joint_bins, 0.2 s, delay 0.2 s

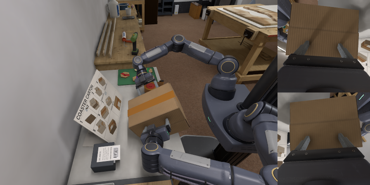R joints 23 70 53 63 -9 80 -66, 530 -18 1030, -38 79 -48, -88 -15 45, 100. L joints 54 57 60 82 -8 73 -67, 493 196 1030, -10 -87 -48, 87 15 -46, 100. Torso joints 579. Base. Camera 530 576 1591, 8 -73 -68, -100 -9 -3

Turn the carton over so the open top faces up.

133 136 123 127 150 129 153 231 131 138 122 125 147 132 152 232 128 128 128 128
